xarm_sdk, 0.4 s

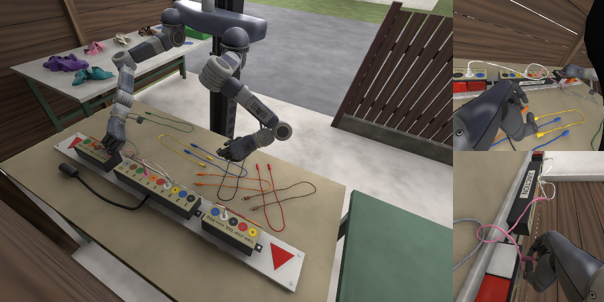R 694 77 863, 79 -6 -61, 15 98 9, 0, tips 14 36 106, 18 58 109, 7 45 63, -10 43 56, -22 41 51. L 400 427 921, 7 -82 -57, -100 -8 0, 11, tips 18 -28 106, 17 -66 108, 7 -43 74, -10 -40 66, -21 -39 59. Base. Camera 861 804 1482, -57 -43 -70, -65 76 6
right.set_servo_cartesian([694.2, 77.2, 863.1, 171.4, 52.0, 164.7])
right.set_gripper_position(2)
right.move_thumb(14.5, 36.1, 105.6)
right.move_index(18.2, 57.6, 109.0)
right.move_middle(6.6, 45.0, 63.0)
right.move_ring(-9.9, 42.7, 55.8)
right.move_little(-21.6, 41.4, 50.6)
left.set_servo_cartesian([399.9, 427.0, 921.1, 179.8, -54.9, -85.0])
left.set_gripper_position(101)
left.move_thumb(17.6, -28.1, 106.2)
left.move_index(17.4, -66.0, 107.5)
left.move_middle(6.5, -43.3, 74.2)
left.move_ring(-9.7, -40.4, 66.3)
left.move_little(-21.1, -39.2, 59.4)
base.move(0.0, 0.0, 0.0)

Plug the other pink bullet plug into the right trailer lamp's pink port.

right.set_servo_cartesian([693.9, 78.0, 861.1, 172.2, 51.5, 165.3])
right.set_gripper_position(0)
right.move_thumb(21.8, 62.5, 86.1)
right.move_index(25.5, 30.5, 86.2)
right.move_ring(-10.0, 42.8, 55.6)
right.move_little(-21.2, 40.6, 51.2)
left.set_servo_cartesian([400.4, 427.2, 921.0, 179.7, -55.0, -84.9])
left.set_gripper_position(105)
left.move_thumb(17.6, -27.9, 106.0)
left.move_index(17.8, -66.6, 107.1)
left.move_middle(6.5, -43.3, 74.3)
left.move_ring(-9.8, -40.5, 66.4)
left.move_little(-20.8, -39.2, 59.4)
base.move(0.0, 0.2, 0.0)
